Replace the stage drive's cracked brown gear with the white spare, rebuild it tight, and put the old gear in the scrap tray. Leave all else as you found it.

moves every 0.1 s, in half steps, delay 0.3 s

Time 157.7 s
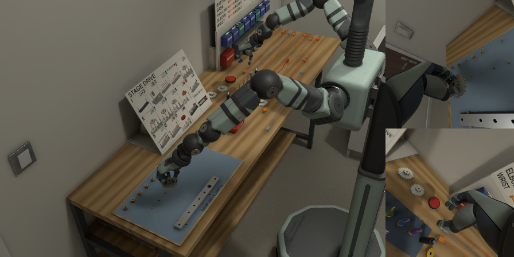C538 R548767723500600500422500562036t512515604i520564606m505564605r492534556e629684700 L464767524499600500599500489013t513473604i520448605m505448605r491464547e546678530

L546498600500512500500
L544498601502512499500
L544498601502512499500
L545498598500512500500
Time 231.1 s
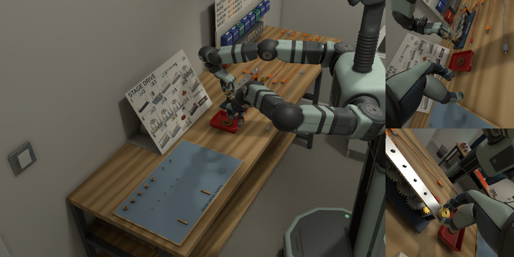C538 R523776670500600500582500442017t512523604i520554605m505553605r492534549e565717654 L528766601499600501537501407040t513487605i520435605m506434606r491466555e560700515

hold
Re498516496
R505498502501498502500
Rt503513497i499493498m500491497e497522495
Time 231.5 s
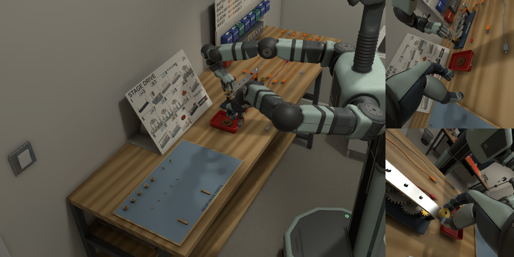C538 R523776670501600500572499431017t511523604i520554605m505553605r492535548e566717656 L527766601499600501537501407040t513487605i520435605m506434606r491466555e560700515

Rt501505499i500497499m500496499
Rt500499500i500501500m500500499
R505498502501496502500m500501500
R505500502501492502500t500499500
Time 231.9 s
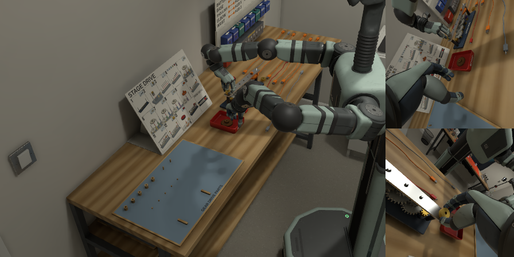C538 R523775670500600500572500431018t511523604i520554605m505553605r492536547e566719656 L528766601499600501537501407040t513487605i520435605m506434606r491466555e560700515

R504500500500460500500t500499500i500501500m500501500
R504500500500420500500t500498500i500502500m500502500
R504498500501398502500t500497500i500504500m500503499
R504498498501392502500
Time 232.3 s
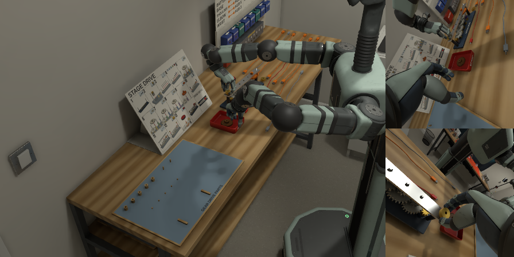C538 R523776671500600500574500432021t511522604i520556605m505555606r492536547e566719655 L527766601499600501537501407040t513487605i520435605m506434606r491466555e560700515

R505496497502394499500i500501500
R505496497502394499500t501499500m500502500r500499503
R504496498501394502500i500500499r500499504
R504498500501394502500t501500500i500501500r500499505
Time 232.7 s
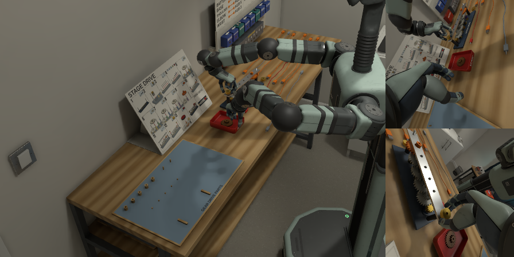C538 R523776671500600500600500494027t511519604i520559605m505558605r492536547e565711646 L527766601499600501537501407040t513487605i520435605m506434606r491466555e560700515

R504498500500394500500r500499505
R503498501500394500500t501500500
R503498501501394502500e534446468
R503498501501394502500r500500501e532440507
